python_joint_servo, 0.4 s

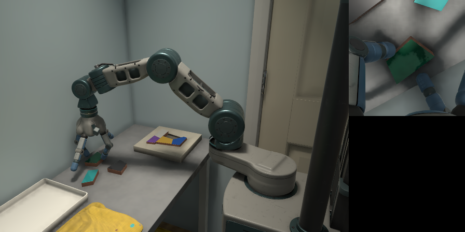R joints 15 -31 41 72 0 67 7, 679 85 33, 0 0 -100, 99 14 0, 50, tips 0 -35 157, 124 0 138, 0 34 157, -124 0 138. Torso joints 471. Camera -19 801 579, 42 -82 -38, -89 -45 -2
arm.servo_j([0.265, -0.537, 0.719, 1.261, -0.002, 1.163, 0.129])
arm.gripper.move(0.050)
arm.move_thumb(0.000, -0.035, 0.157)
arm.move_index(0.124, 0.000, 0.138)
arm.move_middle(0.000, 0.034, 0.157)
arm.move_ring(-0.124, 0.000, 0.138)
torso.move(0.471)

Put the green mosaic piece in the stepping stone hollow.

arm.servo_j([0.271, -0.543, 0.732, 1.281, -0.002, 1.129, 0.129])
arm.gripper.move(0.039)
arm.move_thumb(0.000, -0.029, 0.157)
arm.move_index(0.123, 0.000, 0.139)
arm.move_middle(0.000, 0.027, 0.155)
